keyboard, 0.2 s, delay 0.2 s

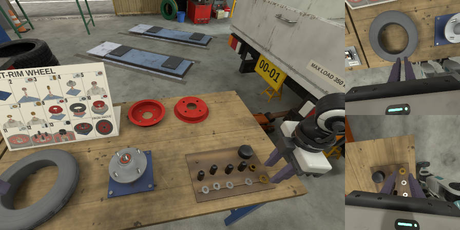R 310 464 202, 0 100 0, -10 0 -100, 42. L -397 365 118, 0 100 0, 99 0 16, 12. Base. Camera 1363, 0 72 69, 100 0 0

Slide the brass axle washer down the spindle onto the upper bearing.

R> d1 f14
